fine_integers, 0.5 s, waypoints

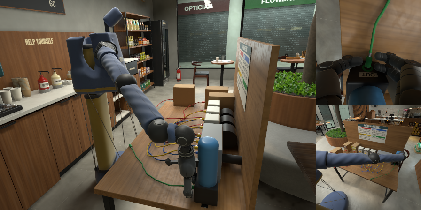R 623 -1099 33, 10 9 -99, 17 98 11, 28, tips 0 -25 158, 15 24 160, -15 26 160. Base. Camera 542 -1743 637, -5 94 -34, 100 4 -5
62271,-109921,3289,2716,30363,1547,2798,0,-2528,15840,1517,2416,16021,-1517,2624,16022,0,0,0

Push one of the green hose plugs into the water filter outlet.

61878,-109811,3075,2612,30038,612,1936,0,-1977,15746,1517,1796,15921,-1517,2060,15922,4,-6,4
